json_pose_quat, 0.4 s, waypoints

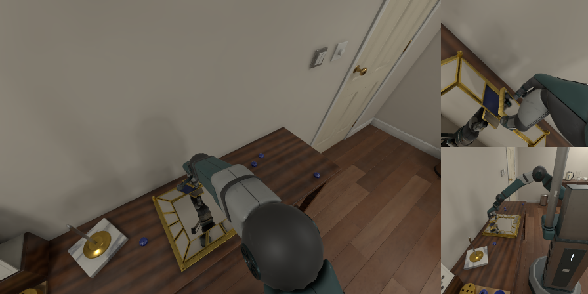R 119 667 866, 5 -5 -100, 3 100 -5, 27, tips 16 18 124, 15 74 125, 6 45 62. Base. Head 57 46. Camera -17 241 1514, 38 59 -72, 84 -54 0
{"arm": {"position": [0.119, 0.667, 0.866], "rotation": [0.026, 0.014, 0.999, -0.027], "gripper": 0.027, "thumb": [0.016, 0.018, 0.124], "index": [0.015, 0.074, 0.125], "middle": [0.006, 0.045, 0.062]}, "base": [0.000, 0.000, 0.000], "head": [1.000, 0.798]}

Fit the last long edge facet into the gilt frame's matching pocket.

{"arm": {"position": [0.089, 0.677, 0.858], "rotation": [0.020, -0.001, 0.999, -0.026], "gripper": 0.011, "thumb": [0.015, 0.029, 0.122], "index": [0.016, 0.063, 0.123]}, "head": [0.999, 0.798]}
